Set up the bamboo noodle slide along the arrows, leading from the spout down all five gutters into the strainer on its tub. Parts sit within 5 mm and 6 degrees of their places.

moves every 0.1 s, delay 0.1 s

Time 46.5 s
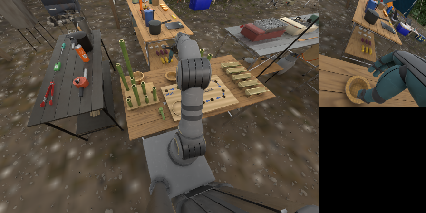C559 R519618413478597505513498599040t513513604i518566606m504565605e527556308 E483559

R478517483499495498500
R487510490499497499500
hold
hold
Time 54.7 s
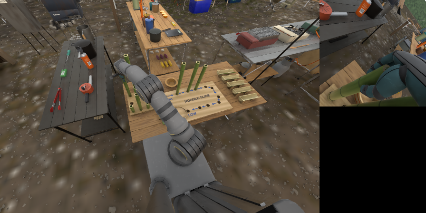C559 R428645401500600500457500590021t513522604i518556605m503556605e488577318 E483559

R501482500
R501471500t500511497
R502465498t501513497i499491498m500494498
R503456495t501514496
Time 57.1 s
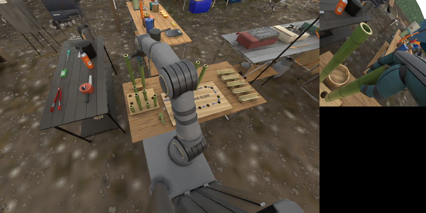C559 R466611400498600504463495593020t513523604i518556605m503556605e510553304 E483559

hold
hold
B500496500
B500485500
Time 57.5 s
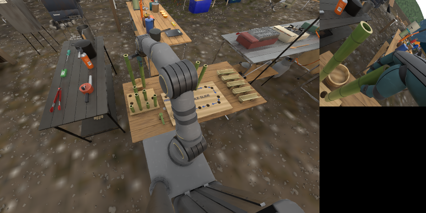C559 R466612401498600504463495593020t513523604i518556605m503556605e510553304 E483559

B500470500
R505499502500500501500 B500456500
B500447501
B500444501
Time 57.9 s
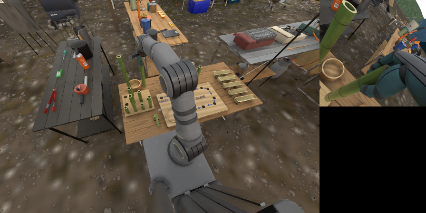C559 R470612400498600505464495593020t513523604i518556605m503556605e514553303 E483559

B500447501
B500455500
B500468500
B500484500
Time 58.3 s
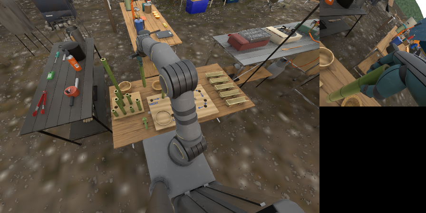C559 R468613402497600505463495593020t513523604i518556605m503556605e510554305 E483559

hold
Rt501515496m500493497
hold
hold
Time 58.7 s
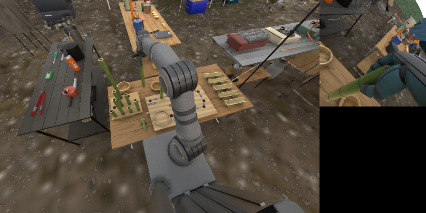C559 R472608399497600505463495593020t513523604i518556605m503556605e517549303 E483559

R511499503
R521499506501501500500
R536499511501502501500
R547500514502503501500
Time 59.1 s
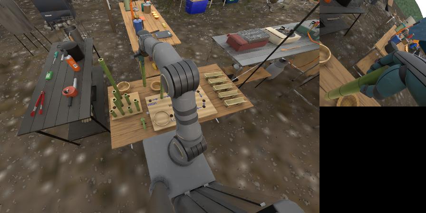C559 R476608400497600505464494593020t513522604i518556605m503555605e518549303 E483559

R557500517502503501500
R563500518502503501500
R567500519502504501500
R568501518502504501500
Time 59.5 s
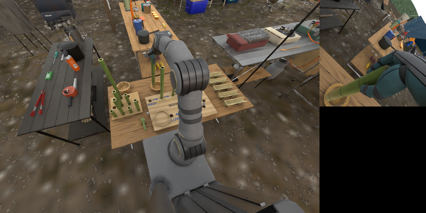C559 R495609406496600507467492594020t513522604i518556605m503555605e524548304 E483559

R569502518502504501500
R568502517502504501500
R569503516502504501500
R568505515503504501500
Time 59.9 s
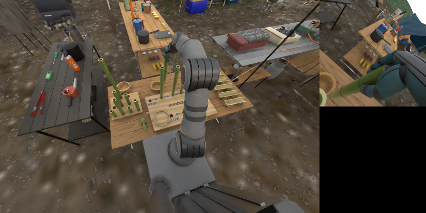C559 R518609412495599510472489595020t513522604i518556605m503555605e531549307 E483559

R569508512503503501500
R568510510503503501500
R568513505502504501500
R568516501502504501500
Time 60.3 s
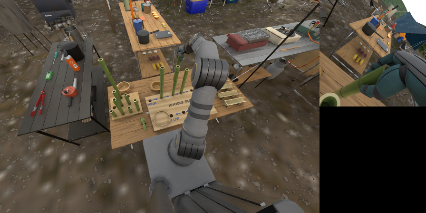C559 R541612417494599513475486596020t513522604i518556605m503555605e540552310 E483559

R566518492502504501500
R565519485503504500500
R561522477503504500500
R558524473503504501500
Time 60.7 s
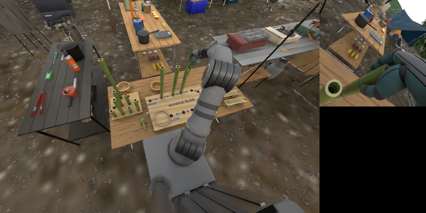C559 R561618415494599515479484597020t513522604i518556605m503555605e550555311 E483559

R550527474502504501500
R540529477502503501500
R526528484501502500500
R515525491501502500500
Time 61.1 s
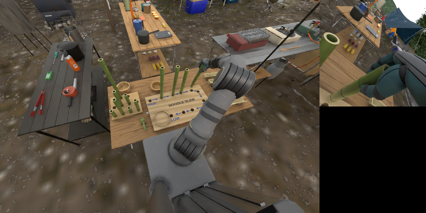C559 R580628406494598519484480597020t513522604i518555605m503555605e558556307 E483559

R506516496
R502508499
hold
hold
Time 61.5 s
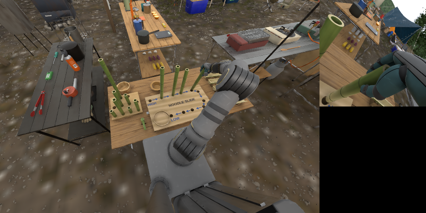C559 R582633404494598520486480597020t513522604i518555605m503555605e562558307 E483559

hold
hold
hold
R499499500
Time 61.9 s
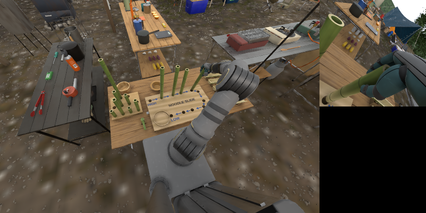C559 R582633404494598520486480597020t513522604i518555605m503555605e562558307 E483559

R498499500
hold
hold
hold
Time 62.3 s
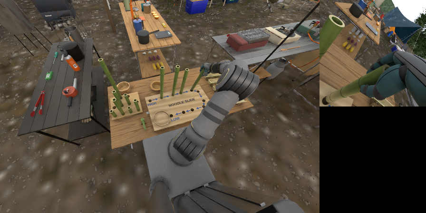C559 R582633404494598520486480597020t513522604i518555605m503555605e562557307 E483559

hold
R500503499500500501500
R500507499501499502500
R500509499
R499508500
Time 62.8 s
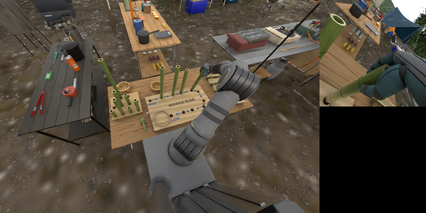C559 R582635404493598520486479597020t513522604i518555605m503555605e563558307 E483559

R499504501497500499500
R499501501494500498500
R499501501t500515495i499490497m501493497
R499502502496500499500
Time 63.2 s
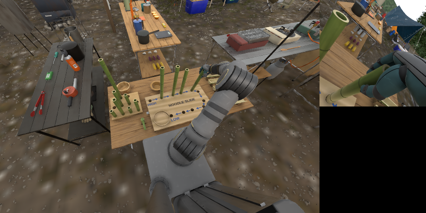C559 R582636404493598516485483597020t513522604i518555605m503555605e563559308 E483559

R499502506496500499500
R497500512495500498500
R494499518493500497500
R493499521492501497500
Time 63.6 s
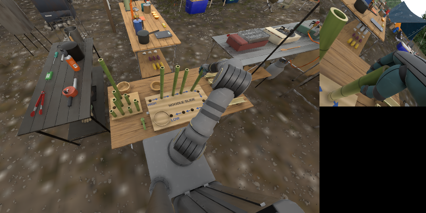C559 R582637405494599512485487598020t512522604i518555605m504555605e561560311 E483559

R493500521492501497500
R494503518493500498500
R496507512495500498500
R498511506
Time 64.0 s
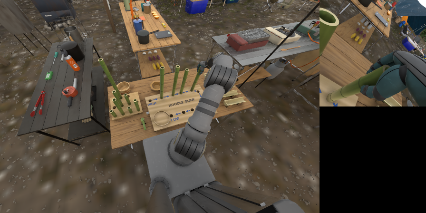C559 R579638412497600502485497599020t512522604i518555605m504555605e556565318 E483559

R499511502
R500509500
R500505500
hold
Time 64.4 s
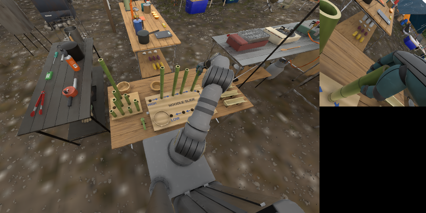C559 R579641413498600501485499599020t512522604i518555605m504555605e556567321 E483559

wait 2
Rt500508498i499495499m500497499
Rt500499500i500499500m500499500
Ri500501500m500501500
Rt500499500i500502500m500502500
Rt500499500i500503500m500503500
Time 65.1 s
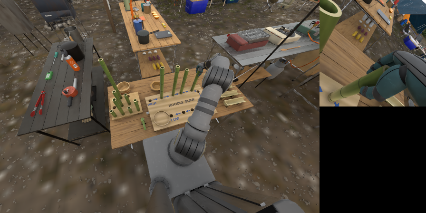C559 R579641413498600501485499599024t512520604i518556605m503556605e556567321 E483559

Rt500498500i500503500m500503500
Rt500493500i500507500m500508500
Ri500507500
Rt501495500
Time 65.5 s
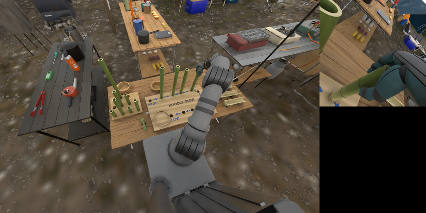C559 R579641413498600501485499599033t512516604i518562605m503562605e556567321 E483559

hold
hold
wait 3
R500490500
R499478500
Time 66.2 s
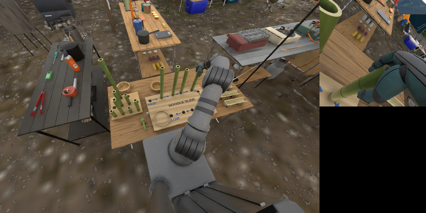C559 R579641413498600501485499599040t513513604i518565605m503565605e556567321 E483559

R499464500
R498455500500500501500
R492455498500499502500
R483458496500498502500
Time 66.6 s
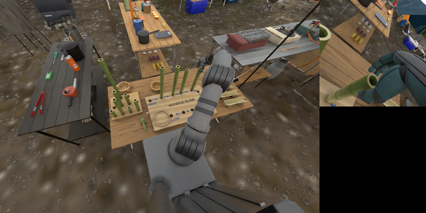C559 R579632413498600501485499599040t513513604i518565605m503565605e555564319 E483559

R468464492499497503500
R455469487499497504500
R445473483499497505500
R439476480499496505500
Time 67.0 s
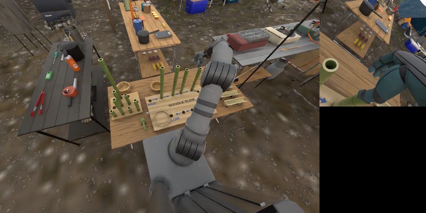C559 R570619411495600500482499598040t513513604i518565605m503565605e550558314 E483559

R437479478498496505500
R436480477498496504500
R435481477498496504500
R435482476499497504500
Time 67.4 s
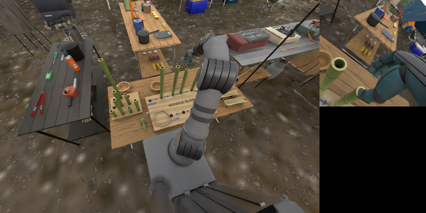C559 R546610403489599499478499597040t513513604i518565605m503565605e542549305 E483559

R435484475499497505500
R436484474498496505500
R436484474498496505500
R437484473498496504500
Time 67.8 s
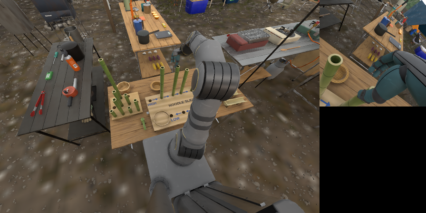C559 R524605394484599497474499597040t513513604i518565605m503565605e536544296 E483559

R437484472498496504500
R437484471498496505500
R438485471498497505500
R437486471498497505500
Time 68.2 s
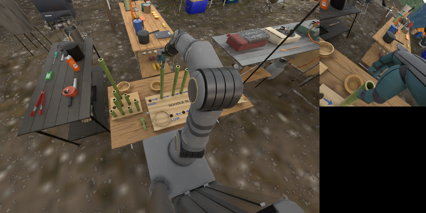C559 R502599384480598494470499595040t513513604i518565605m503565605e532541287 E483559

R437486471498496504500
R438486471498496504500
R443487472499496504500
R449489475499497504500
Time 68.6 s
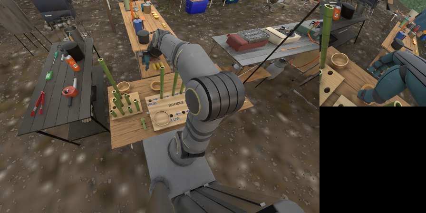C559 R481594374475597491466500594040t513513604i518565605m503565605e530540282 E483559

R459491480499498503500
R470493485499498503500
R482496491499499502500
hold
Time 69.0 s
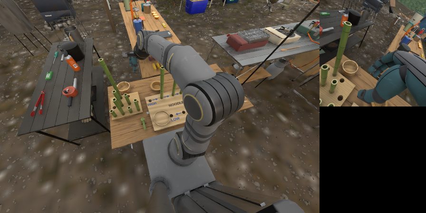C559 R468592367473596490464500593040t513513604i518565605m503565605e529540280 E483559

R498499500
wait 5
R501500501
R502500501
hold
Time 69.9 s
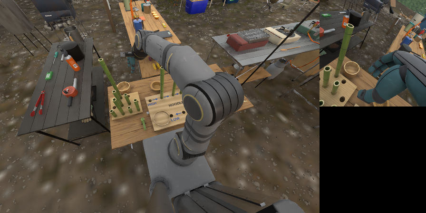C559 R466591366472595489463500593040t513513604i518565605m503565605e529540280 E483559

hold
hold
hold
R500501501
R500504501e500505500
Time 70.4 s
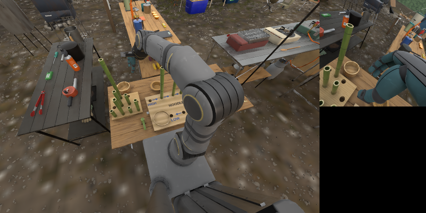C559 R466591367472595489463500593040t513513604i518565605m503565605e529540280 E483559

R500510501e500510500
R501516500e500517500
R501522500e500522500
R501527500e500525500
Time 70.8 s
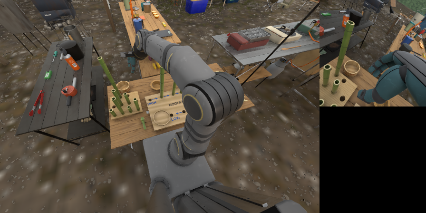C559 R460597371472595489464500593040t513513604i518565605m503565605e523546285 E483559

R500531501e500526501
R500530501e500526501
R501528501e500526500
R501526501e500526500
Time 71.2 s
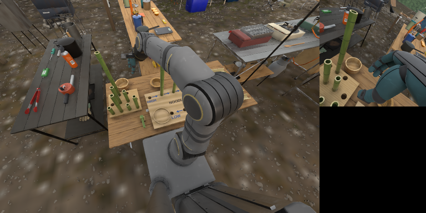C558 R462596369472595489464500593040t513513604i518565605m503565605e525542282 E483559

R501526501e500526500
R500525501e500526500
R500526500e500526500
R500525500e500526500
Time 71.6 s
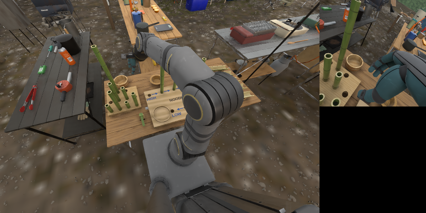C560 R463595364471595490465500594040t513513604i518565605m503565605e524541276 E483559

R501526500e500526500
R501525501e500526500
R501526501e500526500
R500526501e500526500
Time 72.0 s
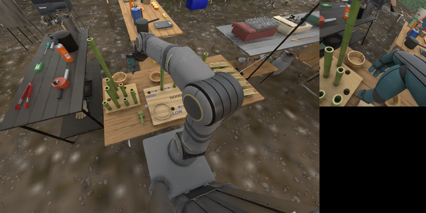C559 R461595367472595489464500593040t513513604i518565605m503565605e524542280 E483559

R500525500e500526500
R500526500e500526500
R501525500e500526500
R501526501e500526500
